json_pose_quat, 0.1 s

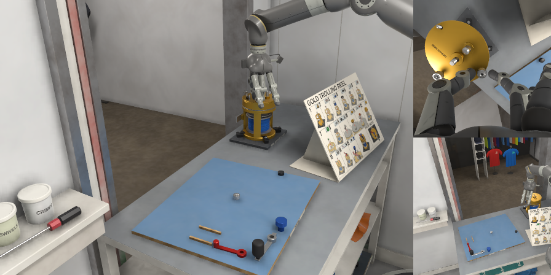R 787 -31 1006, 0 0 -100, -74 67 0, 27, tips 0 -27 175, 30 125 157, 0 24 178, -30 120 161. Base. Camera 98 1320 1522, 52 -75 -41, -83 -56 -4
{"arm": {"position": [0.787, -0.031, 1.006], "rotation": [0.002, -0.404, 0.915, 0.001], "gripper": 0.027, "thumb": [0.000, -0.027, 0.175], "index": [0.030, 0.125, 0.157], "middle": [0.000, 0.024, 0.178], "ring": [-0.030, 0.120, 0.161]}, "base": [0.000, 0.000, 0.000]}

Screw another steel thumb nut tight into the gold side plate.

{"arm": {"rotation": [0.002, -0.403, 0.915, 0.001], "gripper": 0.022, "thumb": [0.000, -0.024, 0.175], "middle": [0.000, 0.020, 0.178], "ring": [-0.030, 0.124, 0.157]}}
